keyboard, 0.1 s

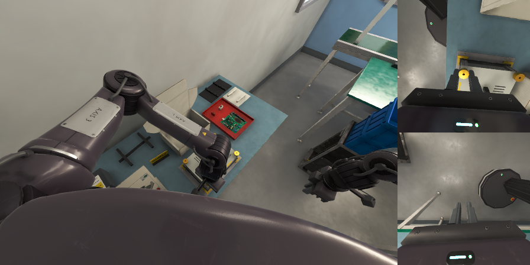R 436 609 112, -1 100 0, -63 -1 -77, 12. L 40 645 144, 0 100 0, -73 0 68, 23. Base. Head 10 58. Camera 741, 0 85 53, 100 0 0

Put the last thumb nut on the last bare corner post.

L> f3 x23
